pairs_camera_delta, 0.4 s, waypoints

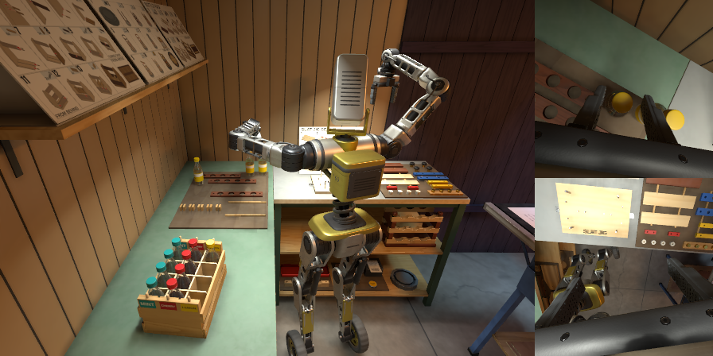R 573 -383 1462, 0 89 45, 95 -14 26, 110. L -110 -182 1762, -16 49 86, 95 -14 26, 48. Base. Camera 826, 0 -89 -45

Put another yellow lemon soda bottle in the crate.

R: position x=+0 y=+0 z=+0 | L: position x=+1 y=+23 z=+11 rotation rx=-0.2 ry=-0.1 rz=+0.4 | base forward=+0 left=+0 turn_left=+0.0
